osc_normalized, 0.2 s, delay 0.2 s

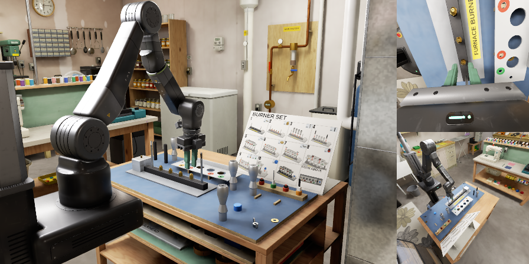R 521 31 105, 0 8 -100, 100 -7 0, 24. Base. Camera -365 -853 524, 71 67 -22, 68 -73 -2

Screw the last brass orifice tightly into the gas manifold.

[0.003, -0.003, -0.046, -0.040, -0.015, 0.424, 0.57, 0.000, 0.000, 0.000]
